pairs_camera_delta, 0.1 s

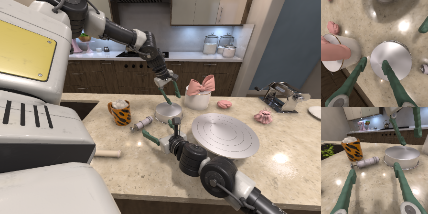R -12 100 606, -44 -24 86, 88 -30 37, 121. L 76 -49 741, 40 71 58, -79 59 -17, 49. Camera 467, 0 -84 -54

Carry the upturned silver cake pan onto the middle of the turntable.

R: position x=+2 y=+0 z=+15 rotation rx=+1.5 ry=+1.0 rz=+3.0 | L: position x=-24 y=-24 z=+35 rotation rx=+1.5 ry=+1.8 rz=+6.5 grip=-5
